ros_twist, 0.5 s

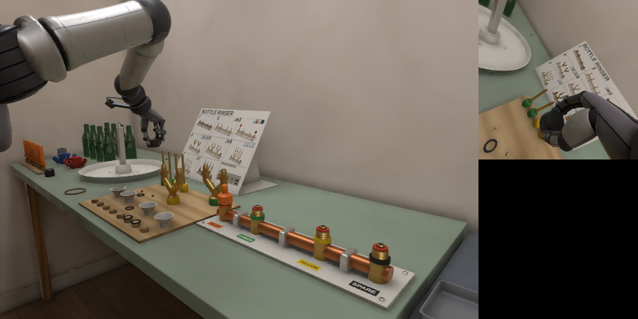R 560 32 171, 0 0 -100, 100 0 0, 30, tips 12 18 104, 20 60 105, 5 61 105, -8 36 47. Base. Camera -184 -717 318, 85 49 -20, 50 -87 -1

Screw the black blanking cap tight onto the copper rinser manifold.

twist: {linear: {x: 0.001, y: 0.003, z: 0.001}, angular: {x: 0.00, y: 0.00, z: 0.00}}
gripper: {position: 0.015}
thumb: {thumb_x: 0.000, thumb_y: 0.000, thumb_z: 0.000}
index: {index_x: 0.000, index_y: 0.000, index_z: 0.000}
middle: {middle_x: 0.000, middle_y: 0.000, middle_z: 0.000}
ring: {ring_x: 0.000, ring_y: 0.000, ring_z: 0.000}
cmd_vel: {linear: {x: 0.000, y: -0.083}, angular: {z: -0.066}}
